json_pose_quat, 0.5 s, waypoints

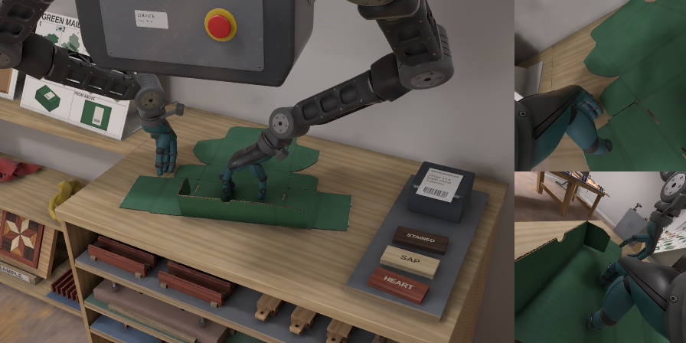R 312 44 17, 0 1 -100, -6 100 1, 63, tips 16 8 124, 21 87 126, 4 84 125, -12 86 122. L 346 267 28, -42 -4 -91, -90 -8 42, 51, tips 15 -14 124, 21 -80 125, 4 -80 125, -12 -81 122. Base. Camera -904 -357 897, 81 24 -54, 28 -96 -2
{"right": {"position": [0.312, 0.044, 0.017], "rotation": [0.002, -0.031, 1.000, 0.003], "gripper": 0.063, "thumb": [0.016, 0.008, 0.124], "index": [0.021, 0.087, 0.126], "middle": [0.004, 0.084, 0.125], "ring": [-0.012, 0.086, 0.122]}, "left": {"position": [0.346, 0.267, 0.028], "rotation": [0.161, 0.721, -0.659, -0.145], "gripper": 0.051, "thumb": [0.015, -0.014, 0.124], "index": [0.021, -0.080, 0.125], "middle": [0.004, -0.080, 0.125], "ring": [-0.012, -0.081, 0.122]}, "base": [0.000, 0.000, 0.000]}

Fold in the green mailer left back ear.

{"right": {"position": [0.306, 0.038, 0.004], "rotation": [0.000, -0.033, 0.999, 0.000], "gripper": 0.061, "thumb": [0.015, 0.009, 0.125], "index": [0.021, 0.086, 0.126], "middle": [0.004, 0.085, 0.125], "ring": [-0.012, 0.087, 0.122]}, "left": {"position": [0.346, 0.256, 0.027], "rotation": [0.162, 0.720, -0.659, -0.146], "index": [0.021, -0.080, 0.126]}}
